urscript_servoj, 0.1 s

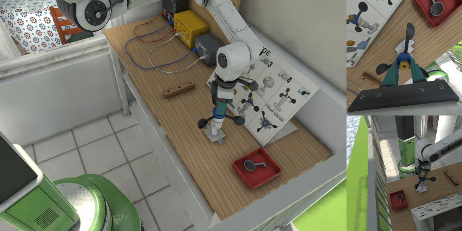R joints 4 90 110 104 -85 -71 125, 567 -344 167, 0 0 -100, -82 -58 0, 33. Torso joints 518. Base. Camera 8 -614 842, 47 42 -77, 67 -74 0
servoj([0.0738, 1.5638, 1.9218, 1.8237, -1.4754, -1.2338, 2.1844])
rq_move(165)
set_torso([0.518])
set_base([0.000, 0.000, 0.0000])

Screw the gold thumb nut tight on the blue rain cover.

servoj([0.0628, 1.5346, 1.8978, 1.8237, -1.4529, -1.2627, 1.6869])
set_base([0.000, 0.000, 0.0001])
